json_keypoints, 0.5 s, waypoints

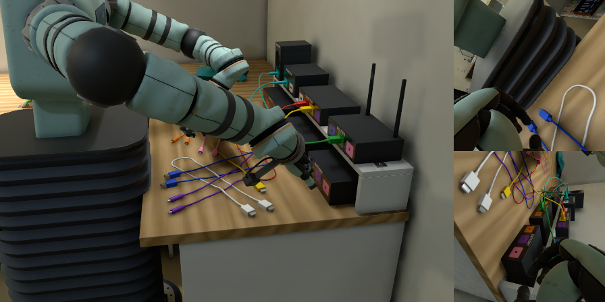R 505 -340 119, 61 -11 -79, 18 98 0, 8, tips 15 24 90, 15 54 91, 5 36 62. L 309 -23 95, 4 -17 -98, 99 11 2, 8, tips 14 -25 91, 15 -54 92, 6 -37 62. Base. Camera 232 -1032 531, 13 90 -43, 99 -15 -2
{"right": {"points": [432.0, -327.2, 213.4, 502.1, -354.1, 118.7, 507.1, -326.5, 118.8], "thumb": [14.6, 24.5, 90.1], "index": [14.6, 54.0, 91.5], "middle": [5.3, 36.3, 62.1]}, "left": {"points": [304.6, -2.1, 213.3, 323.1, -21.2, 95.4, 294.9, -24.3, 94.9], "thumb": [14.4, -24.7, 90.8], "index": [14.6, -54.3, 91.5], "middle": [5.6, -36.9, 62.3]}, "base": [0.0, 0.0, 0.000]}

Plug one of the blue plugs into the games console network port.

{"right": {"points": [431.4, -327.2, 213.5, 501.7, -354.2, 119.0, 506.7, -326.6, 119.0], "thumb": [14.0, 23.9, 90.1], "index": [14.5, 53.7, 91.4], "middle": [5.3, 36.4, 62.2]}, "left": {"points": [284.6, -40.3, 196.0, 257.4, -54.1, 79.1, 246.6, -28.1, 82.0], "thumb": [14.2, -24.5, 90.8], "index": [14.8, -54.3, 91.3], "middle": [5.6, -36.9, 62.5]}, "base": [0.1, 0.0, 0.000]}
